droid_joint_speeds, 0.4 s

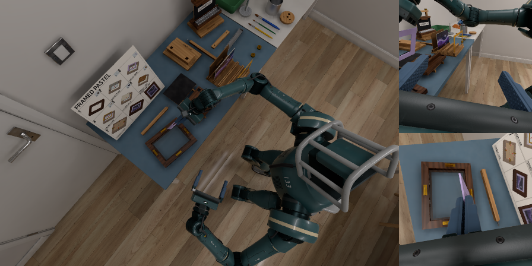R joints 84 26 -60 81 -109 74 -21, 629 -63 223, 52 43 -74, 84 -40 36, 1. L joints 31 49 -16 111 -46 70 -67, 398 134 225, -6 -100 -7, -98 8 -20, 110. Torso joints 254. Base. Camera 449 179 1154, 7 -23 -97, -95 -31 0

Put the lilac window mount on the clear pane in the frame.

[-0.10, -0.45, -0.39, -0.15, -0.85, -0.38, 0.44, 0.97, 0.00, 0.00, 0.00, 0.00, 0.00, 0.00, 0.00, 0.00, 0.000, 0.000, 0.000, 0.000]
